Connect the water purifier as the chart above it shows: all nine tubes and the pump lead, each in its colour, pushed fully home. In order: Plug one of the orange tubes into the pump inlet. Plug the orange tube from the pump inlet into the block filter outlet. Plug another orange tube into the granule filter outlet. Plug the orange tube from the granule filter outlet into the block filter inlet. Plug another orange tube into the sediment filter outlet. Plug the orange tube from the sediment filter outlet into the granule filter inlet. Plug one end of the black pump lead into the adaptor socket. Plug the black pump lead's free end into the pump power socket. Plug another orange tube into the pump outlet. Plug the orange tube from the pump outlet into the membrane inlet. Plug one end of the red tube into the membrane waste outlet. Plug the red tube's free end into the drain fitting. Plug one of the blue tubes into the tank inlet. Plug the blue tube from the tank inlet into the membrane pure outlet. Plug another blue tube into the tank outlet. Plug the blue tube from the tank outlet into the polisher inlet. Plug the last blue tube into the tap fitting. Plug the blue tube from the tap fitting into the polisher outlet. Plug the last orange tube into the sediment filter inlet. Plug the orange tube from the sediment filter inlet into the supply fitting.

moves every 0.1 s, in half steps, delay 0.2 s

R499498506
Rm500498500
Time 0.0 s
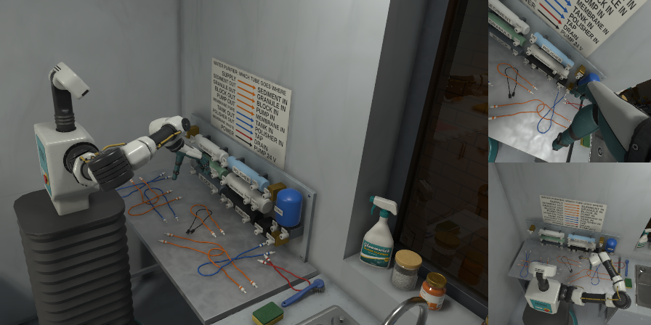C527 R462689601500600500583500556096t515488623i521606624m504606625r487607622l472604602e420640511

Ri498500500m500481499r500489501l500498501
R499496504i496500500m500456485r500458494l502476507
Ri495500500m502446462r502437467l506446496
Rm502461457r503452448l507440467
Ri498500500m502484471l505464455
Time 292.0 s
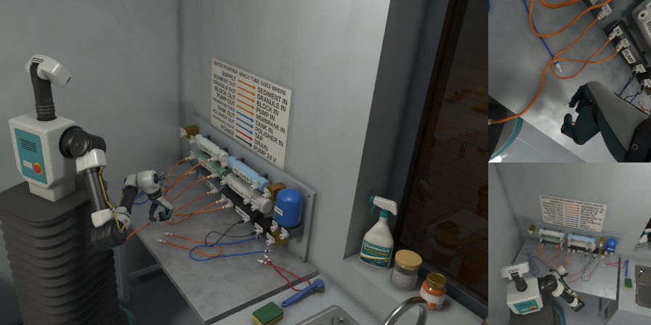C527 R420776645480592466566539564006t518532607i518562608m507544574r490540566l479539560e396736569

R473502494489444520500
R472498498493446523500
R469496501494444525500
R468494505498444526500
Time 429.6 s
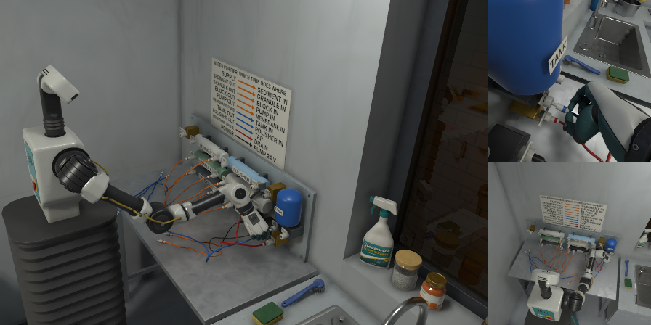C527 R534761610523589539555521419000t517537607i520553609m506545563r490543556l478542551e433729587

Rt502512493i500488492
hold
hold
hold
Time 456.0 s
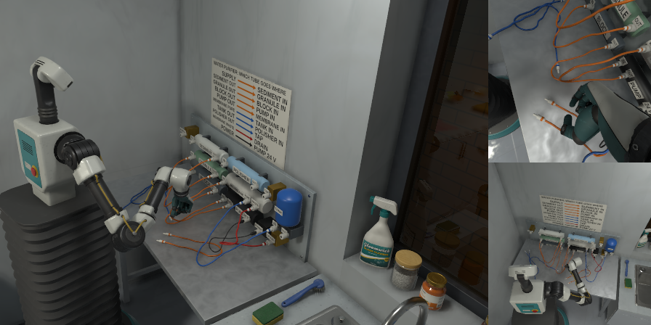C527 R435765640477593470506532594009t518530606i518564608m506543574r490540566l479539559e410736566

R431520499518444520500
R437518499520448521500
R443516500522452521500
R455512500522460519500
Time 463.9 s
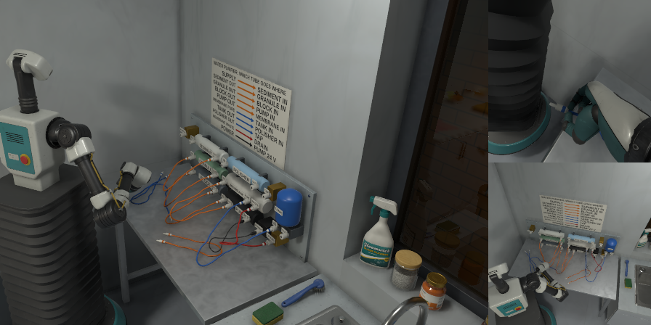C527 R367785689483597480423500564000t518536606i519553608m507545563r490542556l478542551e383741608

R501422525517486487500
R503400531519484486500
R518398539513488486500t500506497
R533404544509494488500t500507497i501493497
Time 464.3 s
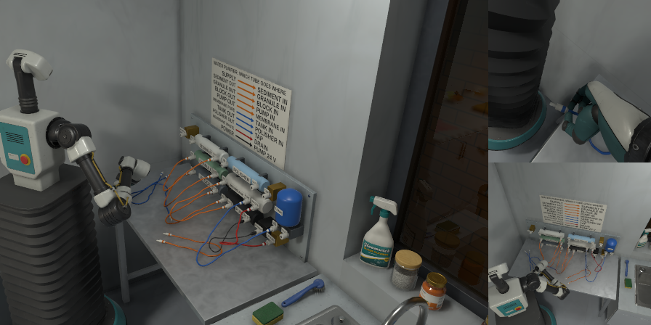C527 R368773693491599488418500557000t518536606i519553608m507545563r490543556l478542551e394734610

R542404550507500487500t500509496i501492496
R540402550506506491500t500508496i501493496
R530400550508510493500t501509495i502492495
R522396548511510496500t501510495i502491495
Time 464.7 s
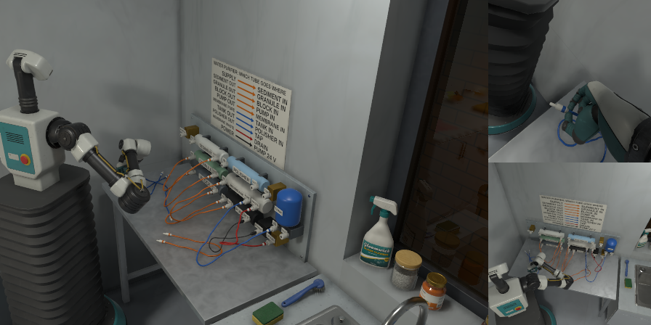C527 R376752703501600495416504555000t518536607i519553608m507545563r490543556l478542551e410721620

R513394544513510499500t500509495i501492495
R508392541514510503500t500510495i500491495
R498392536515512507500t501511494i502490494
R491388533516512510500t501512493i502489493
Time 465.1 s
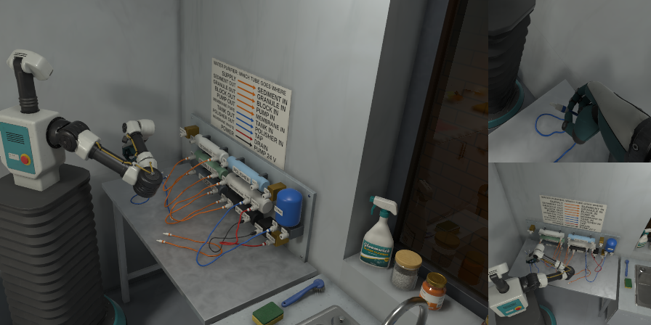C527 R381730712503600503421501561000t518536607i519552608m507545563r490543556l478542551e419709628

R480390526518512512500
R473390523517510516500
R465390519516508522500t501512494
R460394516512508527500
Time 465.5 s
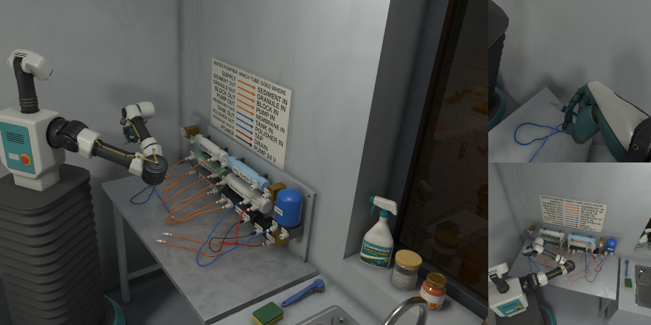C527 R378706719497599515427487567000t518536606i519552608m507545563r490543556l478542551e424699633

R468392517508512539500
R481392522504514548500
R493396525498512555500
R498402526495508560500
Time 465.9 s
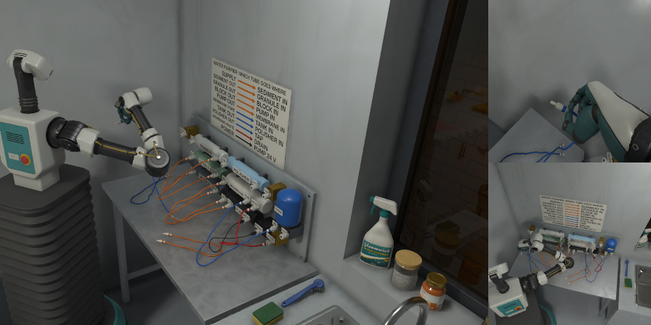C527 R371680723471593524441463572000t518536606i519552608m507545563r490543556l478542551e425695639

R500404529495506562500
R500408527493502562500
R499410524493496562500
R499412522493492562500
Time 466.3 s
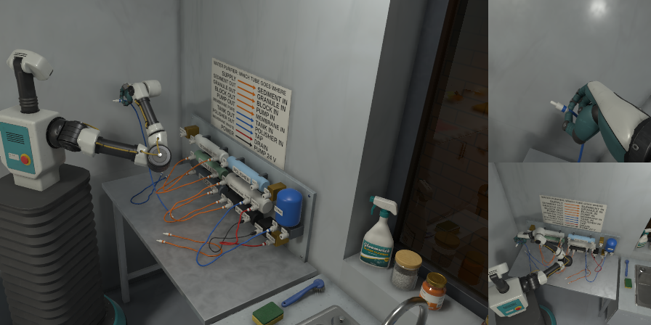C527 R370662727439576523462447576000t518536606i519552608m507545563r490543556l478542551e425697646

R500414518493486560500
R499414516493482560500
R497416514494480556500
R495420511496478548500
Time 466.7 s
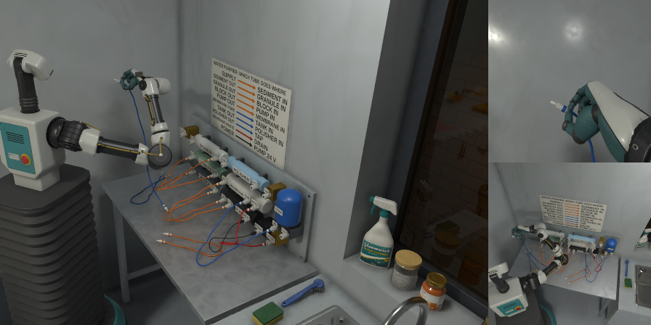C527 R370642731410542513483439577000t518536606i519552608m507545563r490543556l478542551e422700658

R494432507498480538500t501510495i502491494
R495448505498484526500t500507497i501494496
R496464501500490516500t500506497i501495497
R497476497500494510500
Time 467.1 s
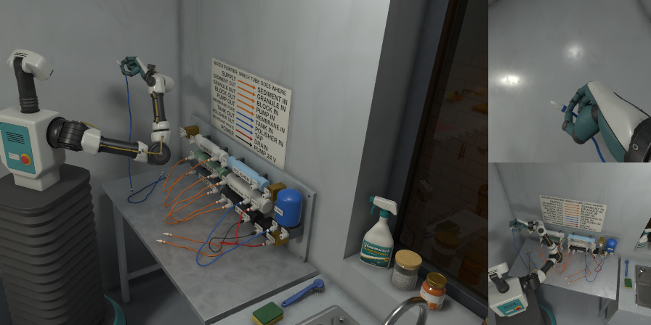C527 R369626733401511498491437577000t518536606i519552608m507545563r490543556l478542551e417702670

R497488497
hold
hold
hold
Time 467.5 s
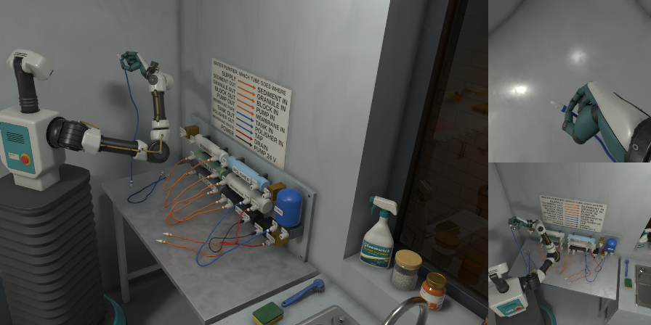C527 R369622732400504494492437577000t518536606i519553608m507545563r490543556l478542551e416702671

hold
R494496499
R493496496
R493496496
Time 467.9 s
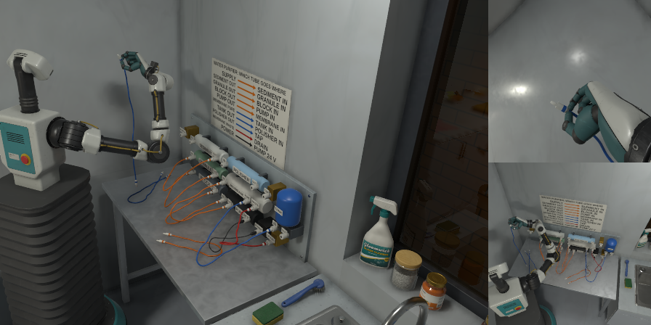C527 R369622733400504494492437577000t518536606i519553608m507545563r490543556l478542551e416702672

hold
hold
hold
hold
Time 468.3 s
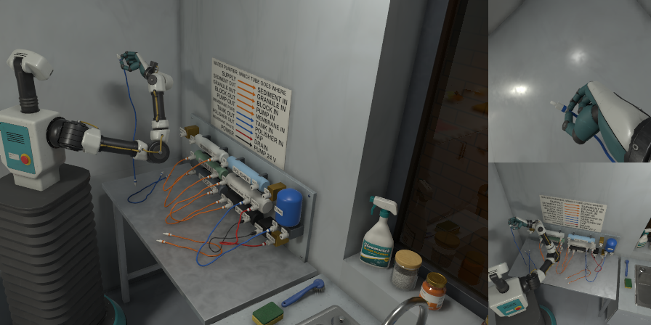C527 R369622732400504494492437577000t518536606i519553608m507545563r490543556l478542551e416702671

hold
hold
hold
hold
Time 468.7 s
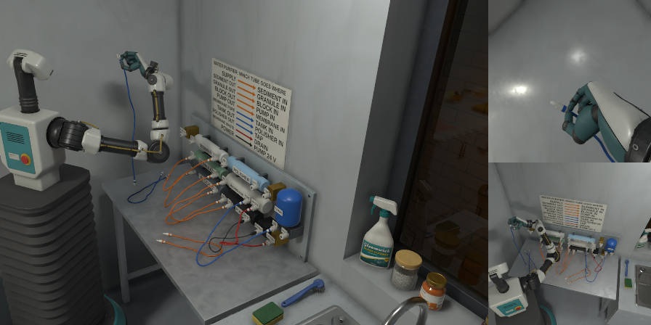C527 R369622732400504494492437577000t518536607i519553608m507545563r490543556l478542551e416702671

hold
hold
hold
hold
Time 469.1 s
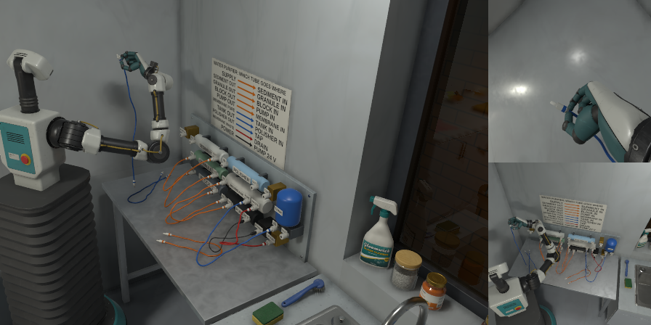C527 R369622732400504494492437577000t518536607i519553608m507545563r490543556l478542551e416702671

hold
hold
hold
hold
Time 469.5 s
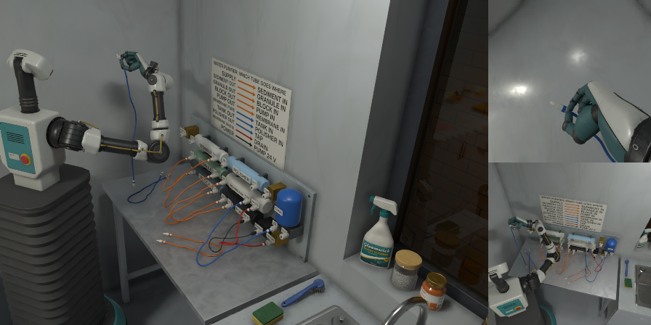C527 R369622732400504494492437577000t518536607i519553608m507545563r490543556l478542551e416702671

hold
hold
hold
hold
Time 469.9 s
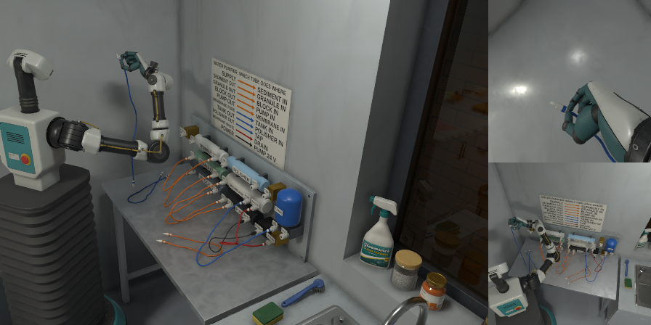C527 R369622732400504494492437577000t518536607i519553608m507545563r490543556l478542551e416702671

hold
hold
hold
B501499493
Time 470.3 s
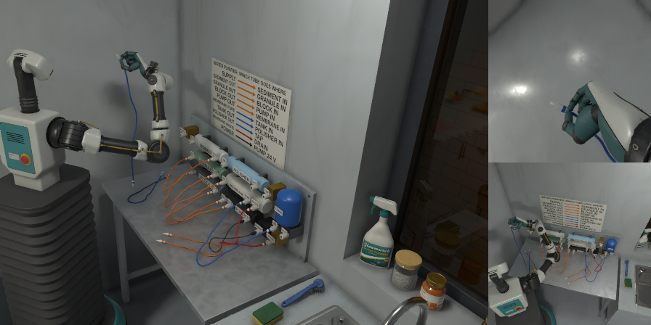C527 R369622732400504494492437577000t518536607i519553608m507545563r490543556l478542551e416702671

B502496479
B502493463
B503490451
B504487440
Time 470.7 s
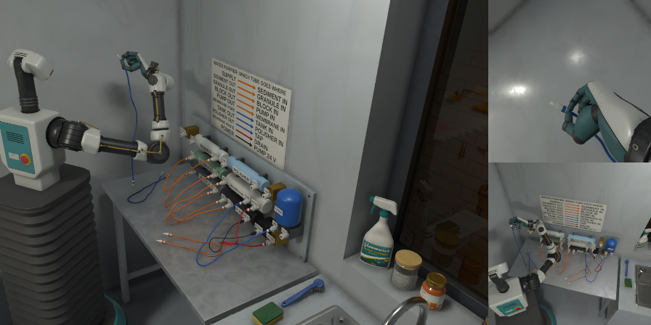C527 R373622730400504498496437578000t518536607i519553608m507545563r490543556l478542551e419702664

B505486434
B505487433
B504488438
B503489447
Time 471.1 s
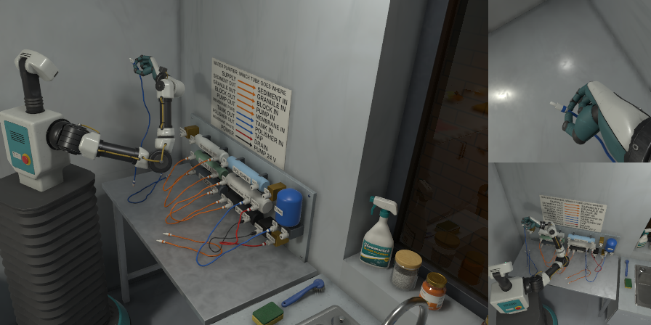C527 R395622712402504519512437577000t518536607i519553608m507545563r490543556l478542551e425702641

B503492460
B502495475
hold
hold
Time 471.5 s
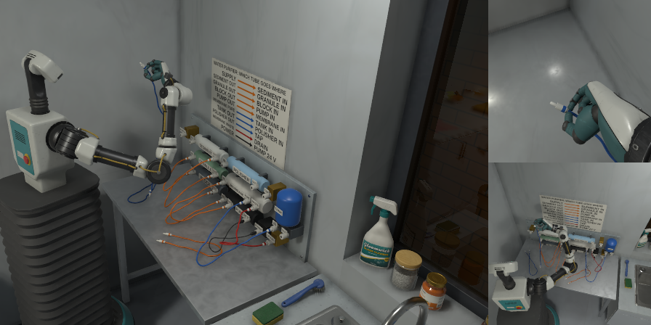C527 R405622700405504531521437575000t518536607i519553608m507545563r490543556l478542551e427702626

hold
hold
hold
hold
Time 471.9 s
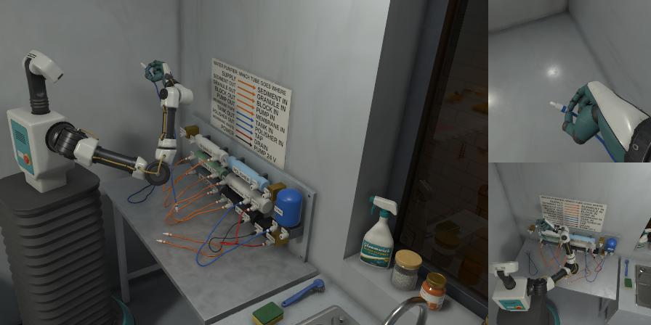C527 R405622700405504531522437575000t518536607i519553608m507545563r490543556l478542551e427702626

R496496499
hold
hold
hold
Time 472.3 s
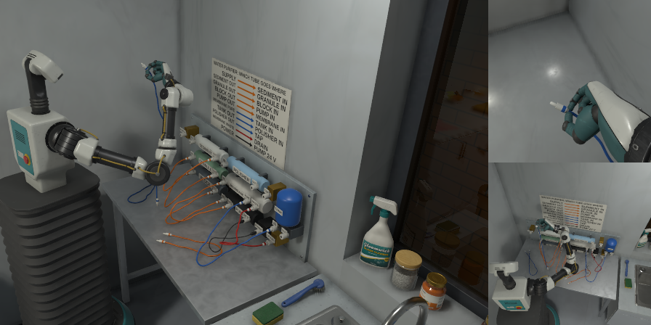C527 R405622700405504531522437575000t518536607i519553608m507545563r490543556l478542551e427702625

hold
hold
hold
hold
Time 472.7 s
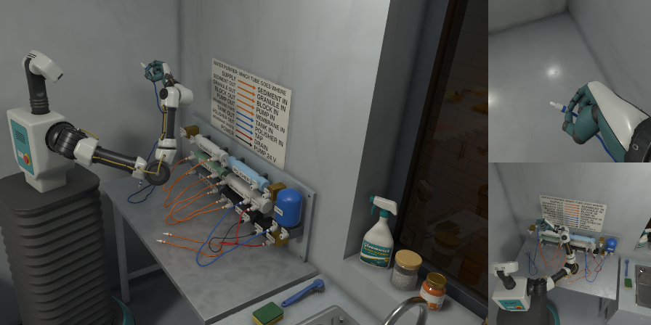C527 R405622700405504531522437575000t518536607i519553608m507545563r490543556l478542551e427702625

R505510495489504494500
R516526485478510489500
R528544473463516484500
R538558465451520481500
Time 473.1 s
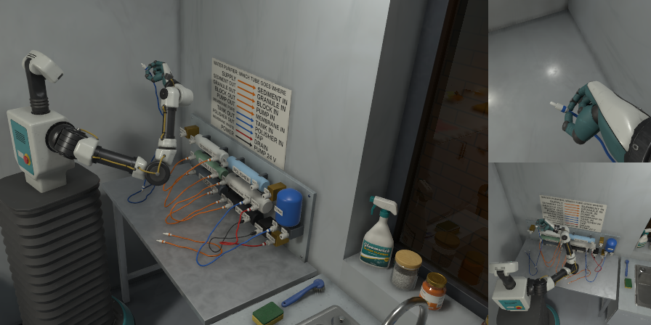C527 R407624699406509533522441577000t518536607i519553608m507545563r490543556l478542551e428700621

R545566463446522484500t500508496i501493496
R547572463443522490500t501509496i502492496
R550578466442522493500t501510495i502491495
R552580466445522500500t501511494i501490494
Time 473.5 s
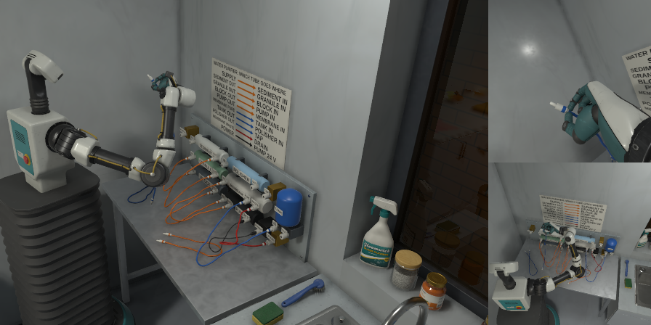C527 R418641691415534539531473591000t518536607i520553608m507545563r490543556l478542551e427694604

R554584469448522505500t501512493i500490493
R553588473451520508500i501489493
R554590477457520511500
R556594479460522516500
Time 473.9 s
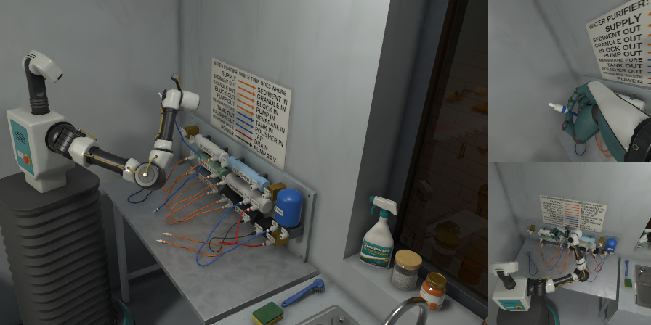C527 R428657684419545537544506590000t518536607i520552608m507545563r490543556l478542551e425691595

R555594481464522517500
R553594481466522515500
R551594482465524509500
R548592486464526498500
